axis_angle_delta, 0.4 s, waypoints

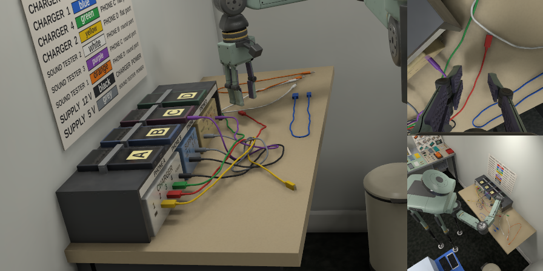R 655 167 876, 0 0 -100, 12 -99 0, 42. Base. Camera -564 892 1360, 83 -40 -38, -49 -86 -17

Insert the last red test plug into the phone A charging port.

position: 4.4 -4.1 -0.1; rotation: -0.06 -0.01 -1.00 7.2
